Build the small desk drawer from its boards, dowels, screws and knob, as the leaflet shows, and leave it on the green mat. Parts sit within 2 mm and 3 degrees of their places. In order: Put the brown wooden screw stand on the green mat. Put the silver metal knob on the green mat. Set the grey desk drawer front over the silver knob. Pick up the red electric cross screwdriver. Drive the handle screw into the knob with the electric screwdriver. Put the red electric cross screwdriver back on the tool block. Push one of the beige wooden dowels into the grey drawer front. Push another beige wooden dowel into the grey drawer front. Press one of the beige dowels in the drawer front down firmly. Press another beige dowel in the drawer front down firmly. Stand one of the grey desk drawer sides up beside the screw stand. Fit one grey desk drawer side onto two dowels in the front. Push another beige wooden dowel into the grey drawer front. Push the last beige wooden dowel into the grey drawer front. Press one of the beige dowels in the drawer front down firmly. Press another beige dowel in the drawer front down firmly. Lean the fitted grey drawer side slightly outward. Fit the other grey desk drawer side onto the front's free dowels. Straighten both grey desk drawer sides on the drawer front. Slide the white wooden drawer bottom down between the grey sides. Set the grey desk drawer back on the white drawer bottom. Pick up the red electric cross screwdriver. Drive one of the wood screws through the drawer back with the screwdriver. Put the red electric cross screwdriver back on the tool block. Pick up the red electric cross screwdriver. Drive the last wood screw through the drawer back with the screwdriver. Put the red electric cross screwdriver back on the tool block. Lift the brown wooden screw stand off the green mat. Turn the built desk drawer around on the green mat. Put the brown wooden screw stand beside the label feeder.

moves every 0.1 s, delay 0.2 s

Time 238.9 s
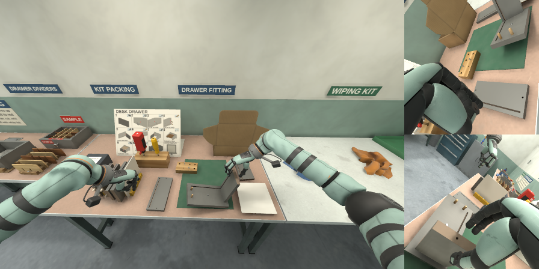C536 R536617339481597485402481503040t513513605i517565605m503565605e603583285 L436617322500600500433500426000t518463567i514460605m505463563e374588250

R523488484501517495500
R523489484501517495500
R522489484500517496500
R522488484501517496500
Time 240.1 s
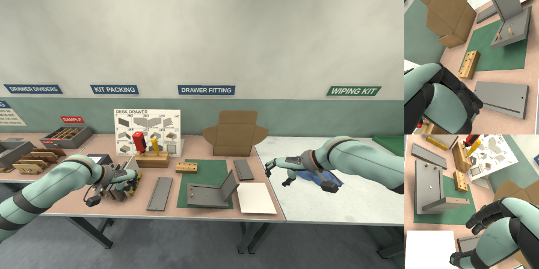C536 R566601320497600499431498572040t513513605i517565605m503565605e632556250 L436617323500600500433500426000t518463567i514460605m505463563e374588251

hold
hold
hold
hold
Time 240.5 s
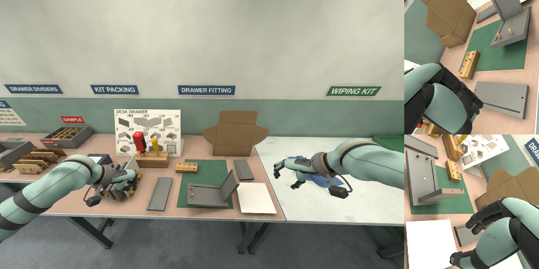C536 R570599318499600500438499579040t513513605i517565605m503565605e634551245 L436617323500600500433500426000t518463567i514460605m505463563e374588251

B500500501
B500500507
B500500518
B500500532
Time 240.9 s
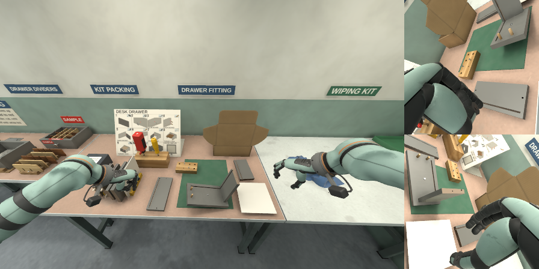C536 R570599318499600500438500578040t513513605i517565605m503565605e633551245 L436617323500600500433500426000t518463567i514460605m505463563e374588251

B500500544
B500500554
B500500563
B500500570
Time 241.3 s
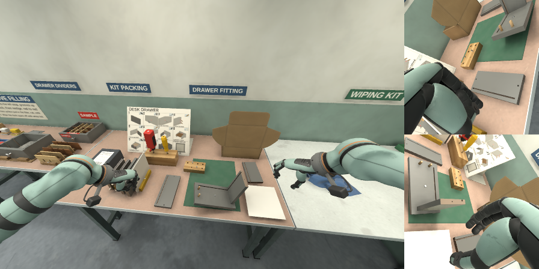C536 R570599318499600500438500578040t513513605i517565605m503565605e633551245 L436617323500600500433500426000t518463567i514460605m505463563e374588251

B500500573
B500500574
B500500573
B500500569
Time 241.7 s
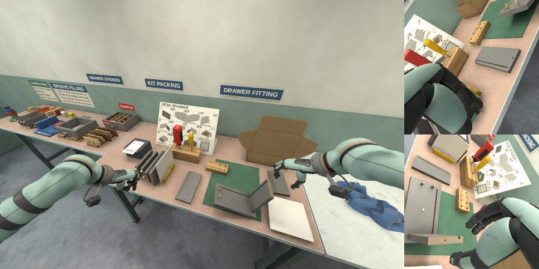C536 R570599318500600500438500578040t513513605i517565605m503565605e633551245 L436617323500600500433500426000t518463567i514460605m505463563e374588251

B500500562
R500499499500501500500 B500500554
B500500544
B500500532
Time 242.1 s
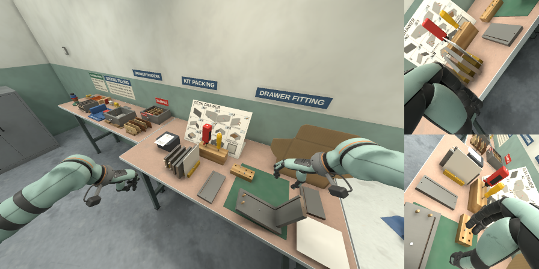C536 R570599318500600500438500578040t513513605i517565605m503565605e634551245 L436617323500600500433500426000t518463567i514460605m505463563e374588251

B500500519
hold
hold
R510505498500499500500i500501500 B500500500
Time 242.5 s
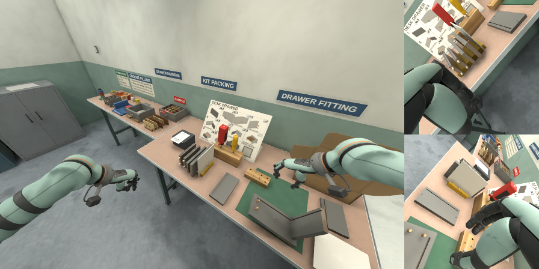C536 R570599318500600500439500579040t513513605i517565605m503565605e634551245 L436617323500600500433500426000t518463567i514460605m505463563e374588251

R520512497500497500500t500494500i500506500m500506500
R530518497500496500500t500489500i500512500m500512500
R537522496500495500500t500484500i500516500m500516500
R540524496500494500500t500483499i500514500m500517500
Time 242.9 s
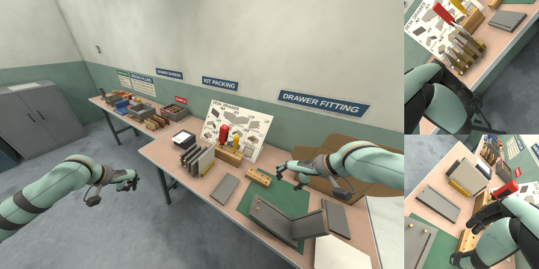C536 R574602318500600500437500578042t513512605i517567605m503567605e634550242 L436617323500600500433500426000t518463567i514460605m505463563e374588251

R540525496500494499500t500482496i500517497m500517498
R539525496500494499500t500486495i500513495m500514496
R540524496501494499500i500508496
R540524496501494499500t500496498
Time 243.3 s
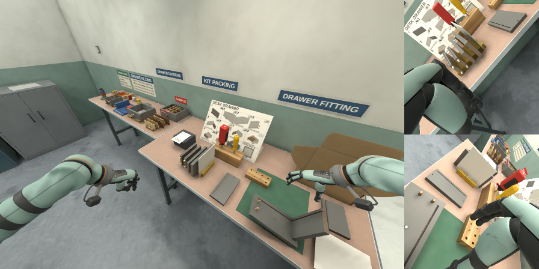C536 R591613316499600500431500572080t513492604i518587605m503587605e635549236 L436617323500600500433500426000t518463567i514460605m505463563e374588251

R539525495500494499500
R539525495500495499500
R540524496500495499500
R540524496500494499500
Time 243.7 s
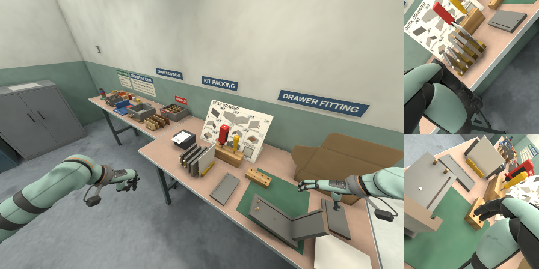C536 R609625315499600500424499566080t513484600i518595601m503596602e635556234 L436617323500600500433500426000t518463567i514460605m505463563e374588251

R539525496500494499500
R539525497500494499500
R537523497500494499500
R530518497500496498500
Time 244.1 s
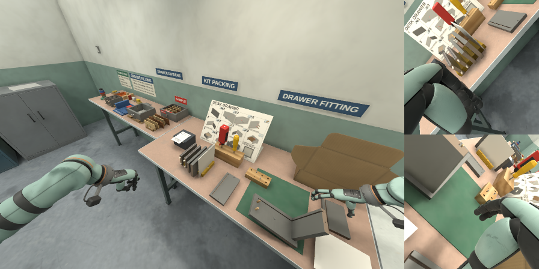C536 R627636313499600500419499559080t513484600i518595601m503596602e634568235 L436617323500600500433500426000t518463567i514460605m505463563e374588251

R521512498500497498500
R511505499
hold
hold
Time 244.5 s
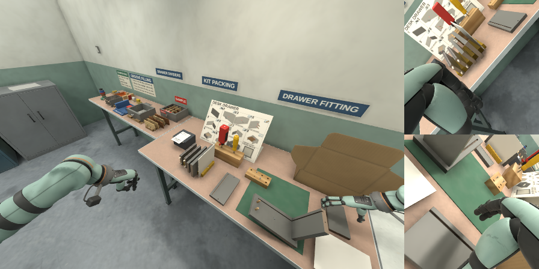C536 R640645312499600500415499553080t513484600i518595601m503596602e631577241 L436617323500600500433500426000t518463567i514460605m505463563e374588251

R499498499
R499500499
R499505500
R499511500
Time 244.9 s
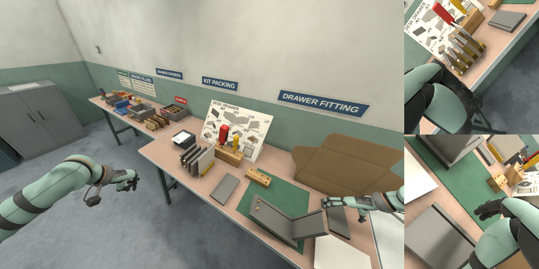C536 R641646312500600500415500553080t513484600i518595601m503596602e631578242 L436617323500600500433500426000t518463567i514460605m505463563e374588251

R499518500
R499521500
R499517500
R500510499
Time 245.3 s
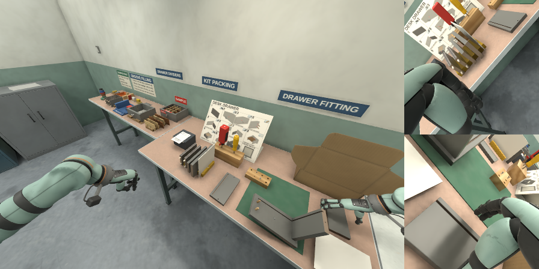C536 R641651312500600500415500553080t513484600i518595601m503596602e630582243 L436617323500600500433500426000t518463567i514460605m505463563e374588251

R500504499
R499500499
R499498499
hold
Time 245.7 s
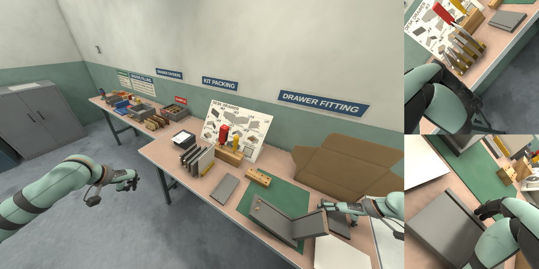C536 R641657312500600500415500553080t513484600i518595601m503596602e628586246 L436617323500600500433500426000t518463567i514460605m505463563e374588251

Rt500503502i500498501m500497502
R499498499t500506503i500496503m500495503
Rt500506503m500495503
R499498499t500507503i500494503m500495502
Ri500493502m500494501
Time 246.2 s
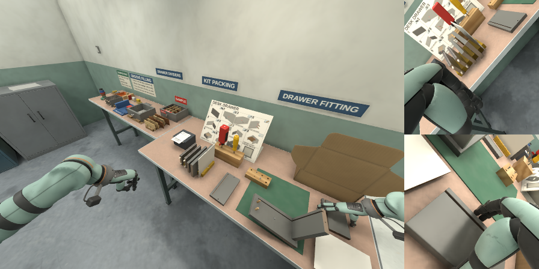C536 R641657312500600500415500553080t513486602i518594602m503594603e628585245 L436617323500600500433500426000t518463567i514460605m505463563e374588251

R499499499t500504501i500494502m500494501
Rt500505501
Rt500497499
Rt500496499m500494501
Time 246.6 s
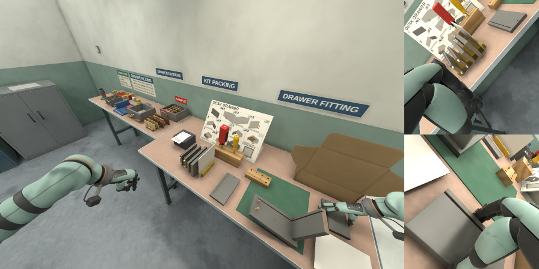C536 R641657313500600500415500553080t513492604i517586605m503590605e628585245 L436617323500600500433500426000t518463567i514460605m505463563e374588251

Ri500499500
Rm500494500
Rm500494500
Rm500494500
Rm500494501
Rm500494501
